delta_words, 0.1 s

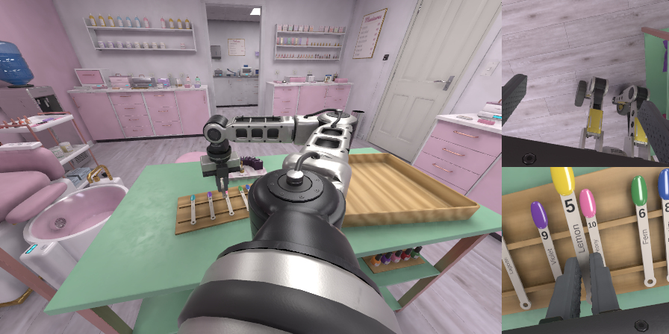R -95 348 447, -3 99 10, 95 0 30, 11. L -451 77 -243, 0 100 0, 25 0 97, 110. Base. Head -76 31. Camera 431, 0 52 86, 100 0 0

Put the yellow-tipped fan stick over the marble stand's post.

R right 10 up 27 away 53 tipaway 0 close 11 L right 0 B500500500 E501500
